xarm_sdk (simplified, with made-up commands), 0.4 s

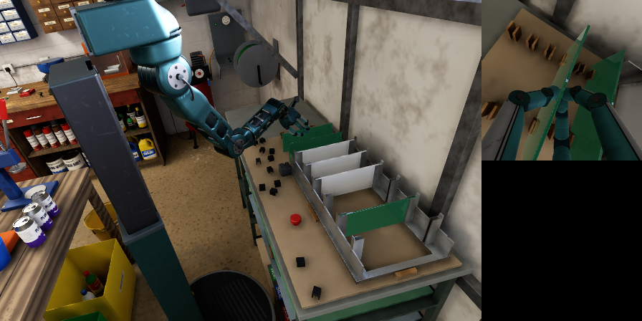R 652 159 105, 61 -21 -77, -32 -95 0, 0, tips 0 -12 152, 5 3 151, -5 3 151. Base. Camera -77 -730 766, 33 75 -57, 86 -49 -14
arm.set_servo_cartesian([652.4, 158.7, 105.0, 179.9, -40.0, -18.6])
arm.set_gripper_position(0)
arm.move_thumb(0.0, -11.8, 151.8)
arm.move_index(4.9, 2.8, 150.6)
arm.move_middle(-4.9, 2.8, 151.0)
base.move(0.0, 0.0, 0.0)

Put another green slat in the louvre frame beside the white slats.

arm.set_servo_cartesian([652.5, 158.8, 122.6, 180.0, -40.1, -18.6])
arm.set_gripper_position(370)
arm.move_thumb(0.0, 32.7, 111.7)
arm.move_index(-38.9, -22.3, 89.6)
arm.move_middle(38.0, -22.1, 90.1)
base.move(-0.2, 0.0, 0.0)
